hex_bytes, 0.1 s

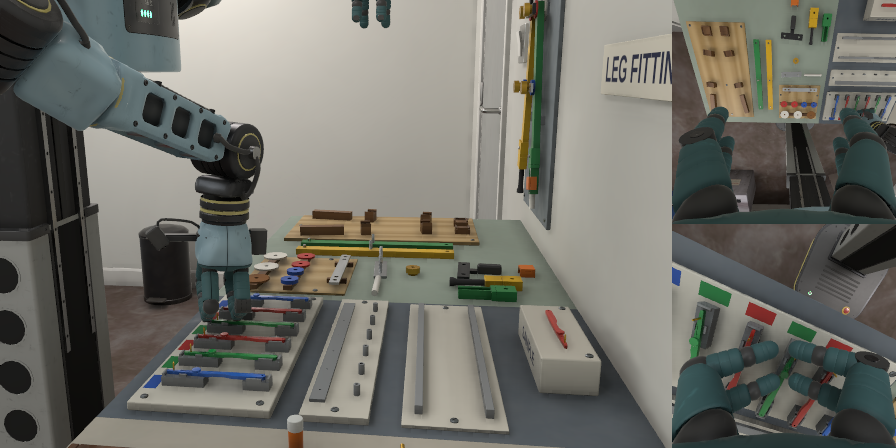R -149 303 758, -8 100 -2, -29 0 96, 8, tips 19 -12 109, 19 12 109, -19 12 109, -19 -12 109. L 60 -93 1084, 0 100 0, -13 0 -99, 112, tips 19 66 131, 19 -66 131, -19 -66 131, -19 66 131. Base. Camera 316, 0 23 97, 100 1 0

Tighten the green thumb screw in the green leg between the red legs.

7FF7DA80B8368055EDEE7800800800800800800800800800800800800800800800800800800000800800800800800800800800800800800800800800800
